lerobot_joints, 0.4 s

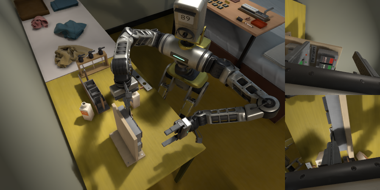R joints 121 0 -110 41 -51 95 -31, 544 -10 314, 5 13 -99, 94 -34 0, 0. L joints 105 67 -126 125 -35 -43 -147, 531 205 216, 94 -34 1, -1 0 100, 110. Torso joints 327. Base. Camera 877 345 995, -48 -38 -79, -62 78 0
{"right_j1.pos": 121.5, "right_j2.pos": -0.4, "right_j3.pos": -110.1, "right_j4.pos": 40.6, "right_j5.pos": -50.8, "right_j6.pos": 94.7, "right_j7.pos": -30.5, "right_grip.pos": 0, "left_j1.pos": 104.9, "left_j2.pos": 67.5, "left_j3.pos": -126.3, "left_j4.pos": 125.2, "left_j5.pos": -34.9, "left_j6.pos": -42.6, "left_j7.pos": -146.5, "left_grip.pos": 100, "t1.pos": 326.8, "forward.pos": 0.0, "left.pos": 0.0, "turn_left.pos": 0.0}

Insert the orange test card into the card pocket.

{"right_j1.pos": 119.8, "right_j2.pos": 1.8, "right_j3.pos": -112.3, "right_j4.pos": 47.4, "right_j5.pos": -50.6, "right_j6.pos": 89.5, "right_j7.pos": -28.6, "right_grip.pos": 0, "left_j1.pos": 104.6, "left_j2.pos": 67.2, "left_j3.pos": -126.3, "left_j4.pos": 124.9, "left_j5.pos": -35.2, "left_j6.pos": -42.7, "left_j7.pos": -146.2, "left_grip.pos": 100, "t1.pos": 328.1, "forward.pos": 0.0, "left.pos": 0.0, "turn_left.pos": 0.0}
